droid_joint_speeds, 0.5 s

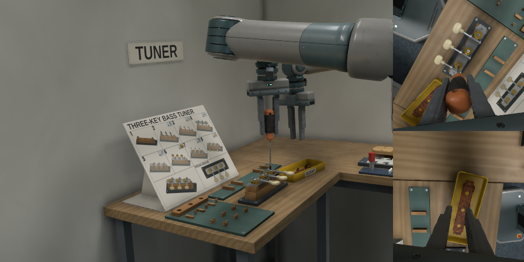R joints 83 71 -89 121 -94 88 -25, 477 -398 136, -3 0 -100, -97 26 3, 26. L joints 98 -5 -97 89 98 -83 -145, 510 -169 201, 0 0 -100, 85 53 0, 33. Torso joints 787. Base. Camera 67 1153 475, 47 -86 -19, -88 -46 -6

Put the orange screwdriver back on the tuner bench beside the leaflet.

[0.23, -0.53, 0.05, -0.18, 0.59, 0.18, 2.00, 0.80, 0.11, 0.63, 0.17, 0.89, -0.23, 0.22, 0.28, 0.82, 0.000, 0.000, 0.000, 0.000]
